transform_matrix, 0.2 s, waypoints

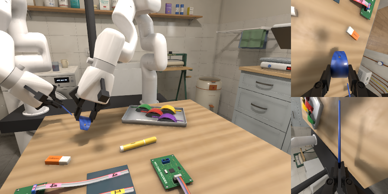R 350 -125 85, -34 62 -71, 35 -61 -71, 6. L 497 6 92, 18 -41 -90, 29 -85 44, 39. Camera 1013 92 309, -93 21 -32, 22 98 0
right matrix: 0.872 0.355 -0.338 0.350 0.490 -0.613 0.620 -0.125 0.013 -0.706 -0.708 0.085; gripper: 0.006
left matrix: 0.940 0.287 0.182 0.497 0.338 -0.850 -0.405 0.006 0.038 0.442 -0.896 0.092; gripper: 0.039

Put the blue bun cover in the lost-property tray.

right matrix: 0.873 0.353 -0.336 0.362 0.487 -0.621 0.614 -0.118 0.008 -0.700 -0.714 0.085; gripper: 0.000
left matrix: 0.909 0.325 0.259 0.501 0.415 -0.752 -0.512 0.007 0.029 0.574 -0.819 0.091; gripper: 0.029
